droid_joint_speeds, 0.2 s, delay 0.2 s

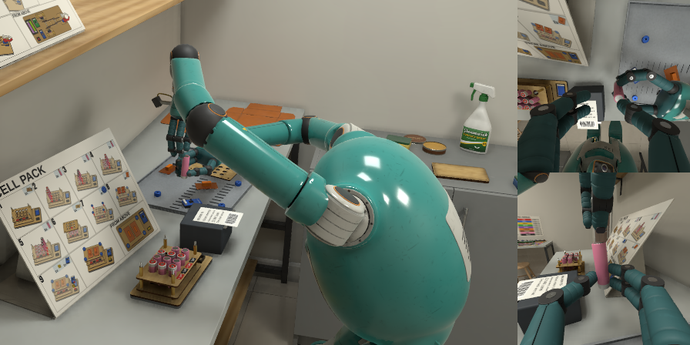R joints 56 76 -31 118 153 -23 11, 504 -83 139, 29 96 -4, 96 -29 5, 13, tips 0 -16 146, 12 13 147, -12 14 147. L joints 143 29 -80 63 -66 105 -28, 504 -49 217, 0 7 -100, -9 -99 -7, 37, tips 0 28 146, 12 -26 147, -12 -26 146. Torso joints 383. Base. Camera 27 1426 858, 17 -90 -41, -98 -21 6

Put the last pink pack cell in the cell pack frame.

[0.00, -0.01, 0.02, 0.02, -0.09, 0.02, 0.11, 1.00, 0.000, 0.000, 0.000, 0.000, 0.000, 0.000, 0.000, 0.000, 0.000, -0.01, -0.02, -0.01, 0.01, -0.01, -0.03, 0.01, 0.70, 0.000, 0.000, 0.000, 0.000, 0.000, 0.000, 0.000, 0.000, 0.000, -0.005, 0.000, 0.000, 0.00]
